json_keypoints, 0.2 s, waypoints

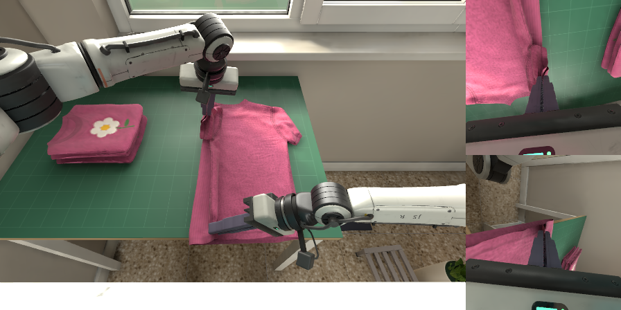R 289 40 784, 0 82 -58, 0 58 82, 3. L 614 76 850, 29 15 -95, -5 99 14, 2. Base. Head 0 55. Camera 142 0 1294, 57 0 -82, 0 -100 0
{"right": {"points": [288.9, -58.4, 852.8, 288.9, 33.3, 774.5, 288.9, 46.3, 793.0]}, "left": {"points": [579.1, 57.5, 963.0, 613.0, 86.9, 851.2, 614.2, 64.7, 847.9]}, "base": [0.0, 0.0, 0.000], "head": [-0.001, 0.962]}

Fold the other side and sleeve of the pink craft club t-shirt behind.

{"right": {"points": [288.8, -58.3, 852.7, 288.8, 34.2, 775.6, 288.7, 45.7, 792.0]}, "left": {"points": [574.0, 33.3, 950.2, 612.5, 66.8, 841.2, 613.9, 47.1, 837.5]}}
